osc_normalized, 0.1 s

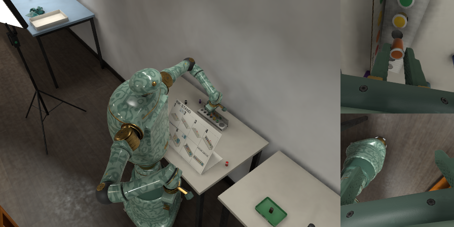R 352 -449 371, 0 0 -100, 0 -100 0, 110. L 314 456 74, -15 24 -96, -52 -84 -13, 22. Base. Camera 601 -1051 1541, -27 67 -70, 94 34 -3

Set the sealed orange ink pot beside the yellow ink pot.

[0.000, 0.000, 0.000, 0.000, 0.000, 0.000, -1.00, 0.002, 0.005, -0.034, 0.000, 0.000, 0.000, 0.69, 0.000, 0.000, 0.000]
